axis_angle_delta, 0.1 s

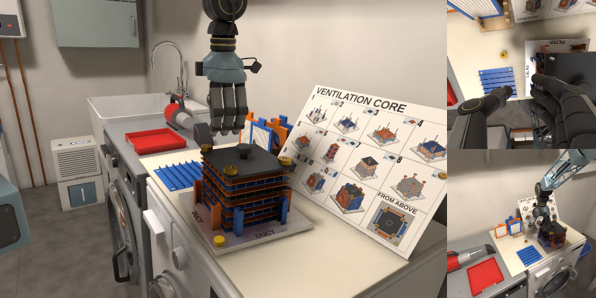R 633 -51 196, 2 1 -100, -49 -87 -2, 34, tips 0 -30 176, 30 27 178, 0 28 178, -30 27 178. Base. Camera 92 -519 402, 71 60 -36, 65 -76 3

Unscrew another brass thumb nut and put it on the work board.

position: -2.1 -0.8 1.1; rotation: 0.00 0.02 -1.00 23.7; thumb: 0.0 0.0 0.0; index: 0.0 0.0 0.0; middle: 0.0 0.0 0.0; ring: 0.0 -0.1 0.0
base: 0.0 0.0 0.0
